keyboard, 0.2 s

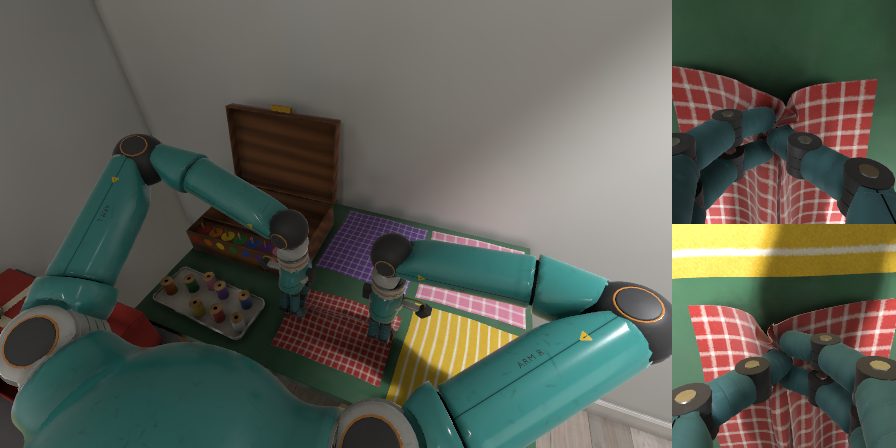R 81 647 370, 0 100 0, -38 0 -92, 0, tips 0 -4 143, 12 6 146, -12 3 144. L -97 649 440, 0 100 1, 39 -1 92, 0, tips 0 -2 143, 12 -13 145, -12 -14 145. Base. Camera 1479, -2 68 74, 100 3 0

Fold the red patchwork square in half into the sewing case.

R> r15 q1 L> d1 r15
